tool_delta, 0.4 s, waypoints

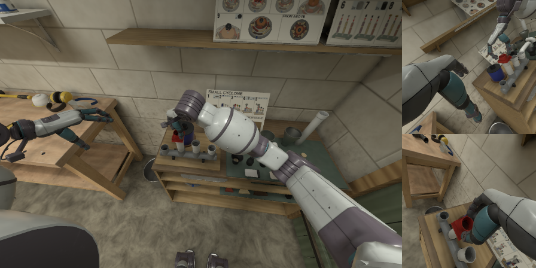R -118 495 451, -1 100 1, -52 -2 85, 55, tips 21 20 153, 30 96 155, 6 95 154. L -435 419 373, 24 91 34, -54 41 -74, 119, tips 21 14 152, 30 -130 154, 6 -130 154. Base. Camera 754, 0 75 66, 100 0 0

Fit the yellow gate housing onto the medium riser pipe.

R445459480501500516508t500496501i500503500m500505501 L500500500 B500500500
